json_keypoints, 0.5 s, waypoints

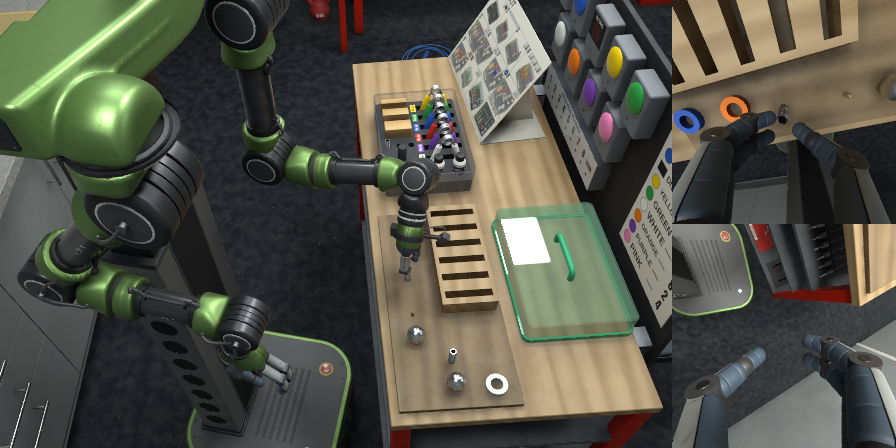R 170 -225 957, 35 -2 -94, 94 -4 35, 40, tips 0 -29 145, 12 28 146, -12 28 146. L 398 125 941, 1 6 -100, -9 -99 -6, 18, tips 0 18 146, 12 -17 147, -12 -17 146. Base. Camera 468 -673 2077, -18 60 -78, 98 21 -6
{"right": {"points": [128.2, -223.3, 1069.7, 142.0, -223.9, 946.8, 197.9, -226.5, 967.6], "thumb": [0.0, -29.1, 145.3], "index": [11.5, 27.7, 146.3], "middle": [-11.5, 27.7, 146.3]}, "left": {"points": [396.7, 118.3, 1060.9, 396.0, 106.3, 940.0, 399.4, 143.8, 942.2], "thumb": [0.0, 17.9, 145.9], "index": [11.5, -17.0, 146.7], "middle": [-11.5, -16.8, 146.4]}, "base": [0.0, 0.0, 0.000]}

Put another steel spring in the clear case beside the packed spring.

{"right": {"points": [127.8, -223.7, 1069.7, 141.7, -223.8, 946.8, 197.7, -226.5, 967.7], "thumb": [0.0, -28.9, 144.9], "index": [11.5, 28.0, 146.4], "middle": [-11.5, 28.0, 146.4]}, "left": {"points": [396.2, 118.9, 1032.3, 395.8, 109.0, 911.6, 398.8, 141.5, 913.4], "thumb": [0.0, 12.9, 145.9], "index": [11.5, -13.0, 146.7], "middle": [-11.5, -12.8, 146.4]}, "base": [-0.4, 0.5, 0.000]}
